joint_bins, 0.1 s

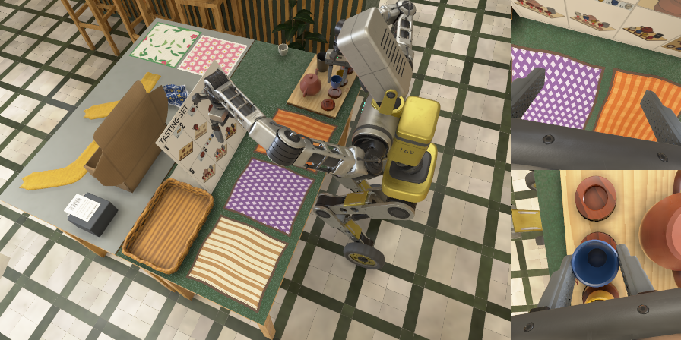R joints 117 84 -99 139 118 -83 -39, 264 -218 88, -3 34 -94, 99 10 0, 46. L joints 131 29 -122 64 125 -98 27, 520 237 220, 0 0 -100, 0 -100 0, 110. Torso joints 237. Base. Camera 34 868 1186, 29 -44 -85, -91 -40 -10

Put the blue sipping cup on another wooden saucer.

125 129 126 129 124 131 127 100 128 128 128 128 128 128 128 255 128 128 128 128
